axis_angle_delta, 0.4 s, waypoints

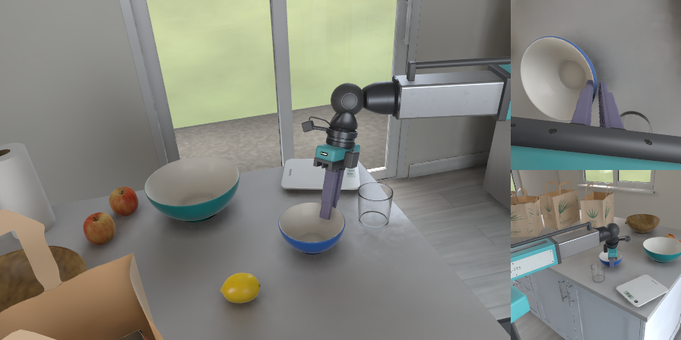R 179 743 49, -21 25 -95, 61 -72 -33, 11. Camera -579 998 635, 86 -11 -50, -18 -98 -9

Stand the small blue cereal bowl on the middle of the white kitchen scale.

position: 0.0 0.0 1.6; rotation: -0.17 -0.27 -0.95 0.4; gripper: 0.0
